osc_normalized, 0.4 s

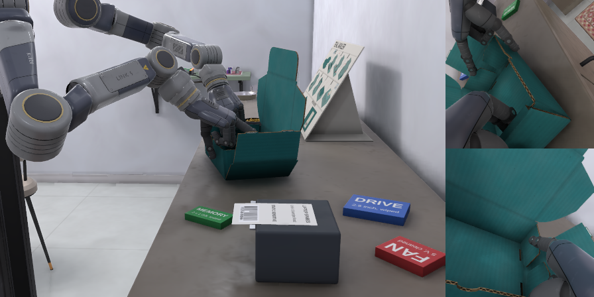R 502 -92 54, 9 11 -99, 100 0 9, 96, tips 24 22 127, 24 133 108, 3 142 112, -10 40 66, -22 39 60. L 503 87 39, 25 9 -97, -26 97 2, 4, tips 16 -37 123, 23 -56 125, 6 -55 123, -11 -44 56, -22 -42 51. Base. Camera 591 -1119 342, -8 96 -26, 100 8 -1

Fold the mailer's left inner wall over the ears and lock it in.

[-0.004, 0.003, -0.002, 0.000, 0.000, 0.000, -1.00, 0.000, 0.000, 0.000, 0.000, 0.000, 0.000, 0.001, -0.006, 0.009, 0.000, 0.000, 0.000, 0.000, 0.000, 0.000, 0.007, 0.009, -0.051, -0.195, 0.338, -0.013, 1.00, -0.018, 0.098, 0.050, 0.010, -0.048, 0.021, 0.004, -0.049, 0.022, 0.000, 0.000, 0.000, 0.000, 0.000, 0.000, 0.000, 0.000, 0.000]
